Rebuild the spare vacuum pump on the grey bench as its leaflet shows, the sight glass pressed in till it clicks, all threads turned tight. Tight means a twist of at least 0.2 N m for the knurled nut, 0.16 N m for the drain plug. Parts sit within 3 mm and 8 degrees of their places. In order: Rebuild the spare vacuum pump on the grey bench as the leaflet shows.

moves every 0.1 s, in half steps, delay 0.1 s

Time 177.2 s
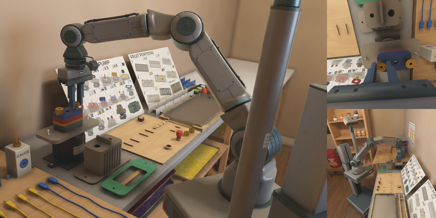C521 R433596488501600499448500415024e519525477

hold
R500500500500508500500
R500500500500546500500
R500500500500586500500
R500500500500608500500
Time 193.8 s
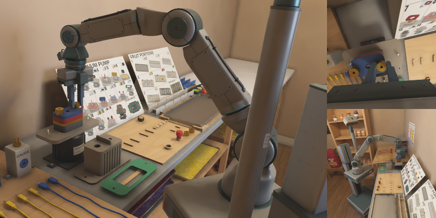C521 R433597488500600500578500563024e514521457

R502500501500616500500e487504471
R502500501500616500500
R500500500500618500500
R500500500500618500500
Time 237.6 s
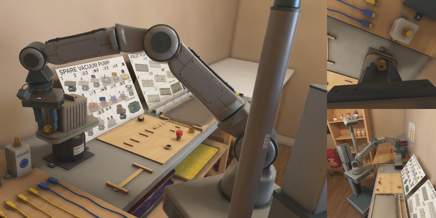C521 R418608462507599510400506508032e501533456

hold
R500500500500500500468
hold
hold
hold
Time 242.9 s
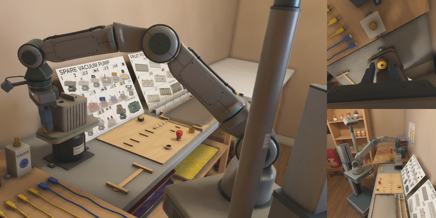C521 R418607462507599510424498565032e501532452

R502512501493384488500
R500510500494410490500
R501504503496454494500
R502500501
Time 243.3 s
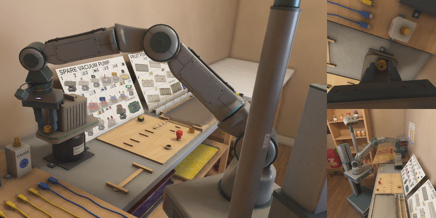C521 R418608462507599510401506509032e501533456

hold
hold
R500500500499500502468
hold
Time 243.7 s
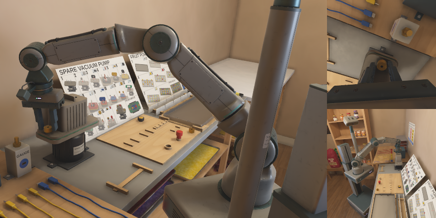C521 R418608462507599510401506508024e501533456

R502500501500500500500
hold
R502500501502526501500
R502500501504570506500
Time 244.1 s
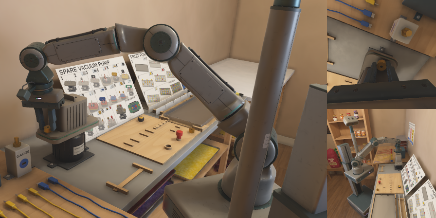C521 R418608462507599509401505514024e501533455

R502500501506602510500
R502500501508614511500
R502500501510616512500
R502498501509616513500
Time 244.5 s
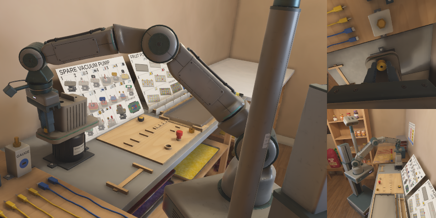C521 R418609462507599509439497579024e500533451

R502498501509616513500
R502498501509616513500
R502498501510616512500
R502498501510616512500
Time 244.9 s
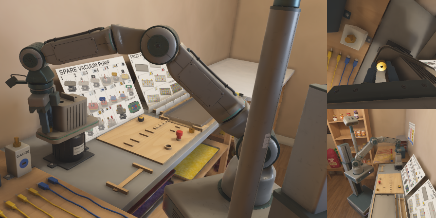C521 R418609463506599509518490598025e500532446

R502498501510616512500e495500464
R502498501510616512500
R502498501508616511500
R503500499508616511500
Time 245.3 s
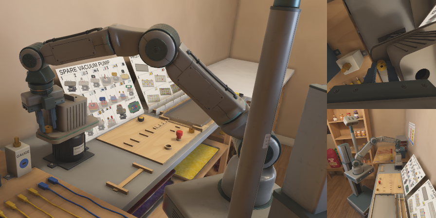C521 R418609463506599510585490552024e500532440

R503500499508616511500
R503500499508616511500
R502500501508616511500
R502500501508616511500
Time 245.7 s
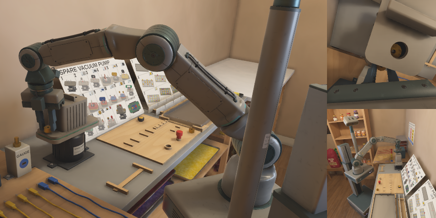C521 R418609463507599510596497471024e498533435

R502500501507616512500
R502500501507616512500
R502498501508590511500
R502498501506546505500
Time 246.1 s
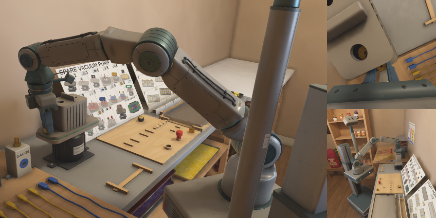C521 R418609463507599509549505413024e497535431

R502498501503514504500
hold
hold
R502500501502498501510
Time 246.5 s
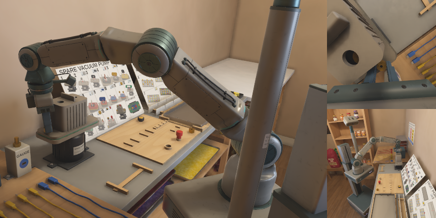C521 R418609463507599510543506410024e497535431

R502500501502498501508
hold
hold
R500496500499476497500
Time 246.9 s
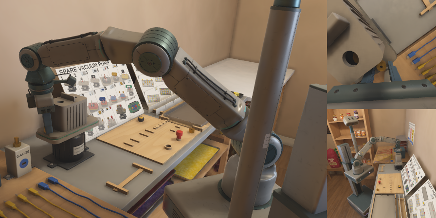C521 R418609463506599510543507410032e497534430

R501492498497432492500
R499488497495398488500
R497488496493384488500
R497490496493384488500
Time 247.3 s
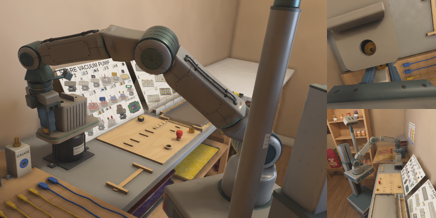C521 R418607462507599511588499452032e498533434

R497494496493384488500
R497496496493384488500
R499498497491384487500
R500500500491386487500
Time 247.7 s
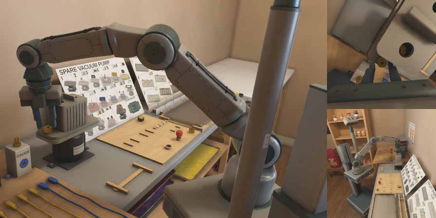C521 R418606461506599511597491523032e499532438

R500500500493386488500e503498517
R500500500492384489500
R501500498493384488500
R501500503493384488500
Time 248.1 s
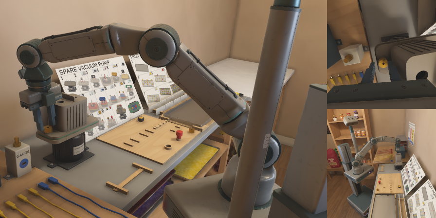C521 R418606461506599510538488592032e500532443

R500500500493384488500
R502500501493384488500
R503500504493386488500
R503504504493386488500
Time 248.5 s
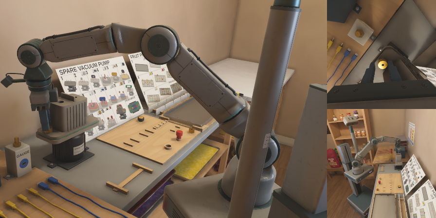C521 R418606462507599510457494590032e500532449

R504508504493384488500
R504510504493384488500
R503510504492384489500
R500508500494410490500
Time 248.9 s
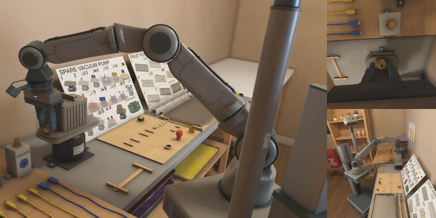C521 R418608462507599510404504528032e501533454

R500504500497454496500
hold
R502500501500498500500
hold
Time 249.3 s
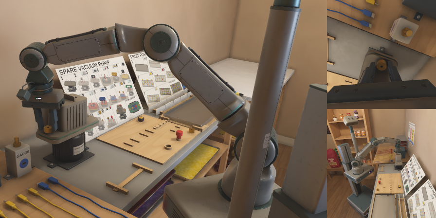C521 R418608462507599510400506508032e501533455

hold
R500498500500502500468
hold
hold
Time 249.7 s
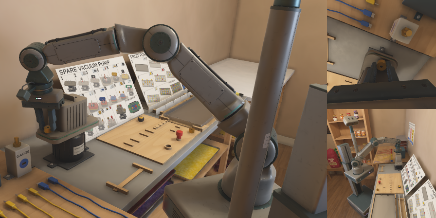C521 R418609462507599510401506508024e501533455

hold
R502500501501524503500
R500500500504568506500
R500500500506602510500
R500500500508614511500
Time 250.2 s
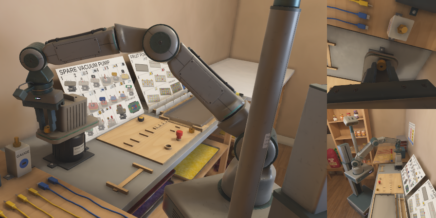C521 R418609462507599509408503538024e500533453

R502500501509616513500
R502498501509616513500
R502498501509616513500
R502498501510616512500
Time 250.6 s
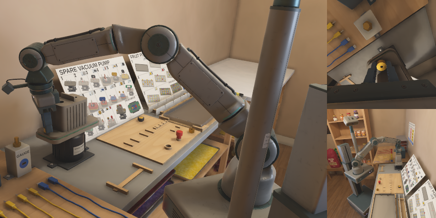C521 R418609463507599509466494594024e500532449

R502498501510616512500
R502500501510616512500e497498465
R502500501510616512500
R502500501510616512500
